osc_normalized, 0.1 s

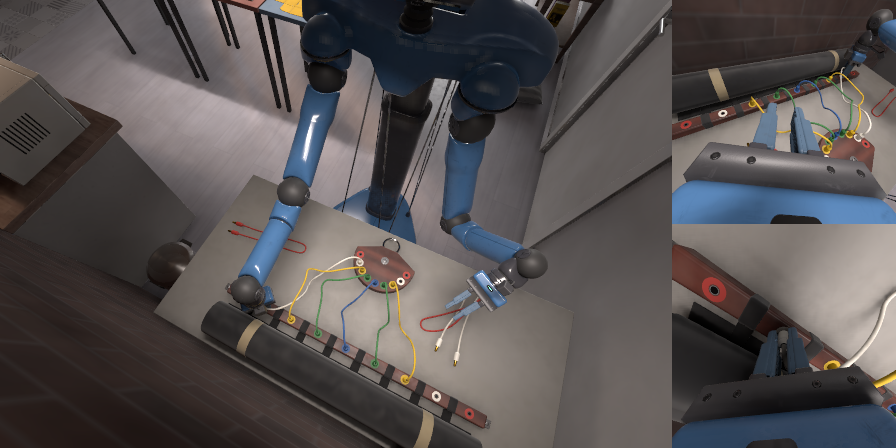R 710 -152 48, -1 0 -100, -73 69 0, 14. L 515 368 241, 74 -51 -43, -57 -82 -1, 22. Base. Camera 774 158 1080, -38 -20 -90, -44 90 -1

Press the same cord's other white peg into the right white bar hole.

[0.000, 0.000, 0.000, 0.000, 0.000, 0.000, 1.00, 0.000, 0.000, 0.000, 0.000, 0.000, 0.000, 0.52, 0.000, 0.000, 0.000]
